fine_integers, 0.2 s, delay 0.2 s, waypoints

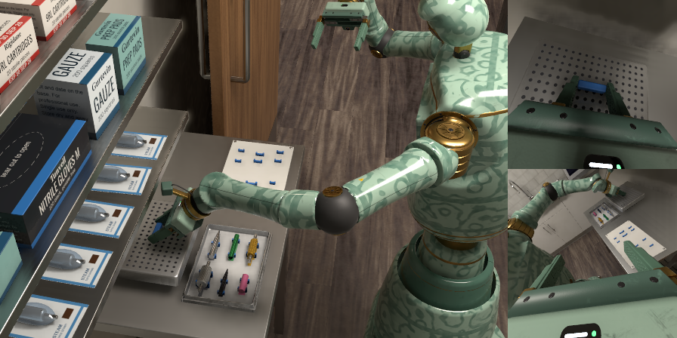R 407 -93 324, 4 88 -48, 96 -16 -21, 110. L 687 453 70, 71 11 -69, 14 -99 0, 50. Camera 116 1461 1189, 24 -73 -63, -95 -32 0
40697,-9292,32423,-17463,-13004,-8241,11000,68708,45290,7039,-28279,-1988,-12077,4958

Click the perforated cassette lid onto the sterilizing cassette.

40656,-9293,32408,-17472,-13010,-8251,11000,59515,44731,7902,-28343,-2047,-11854,3966
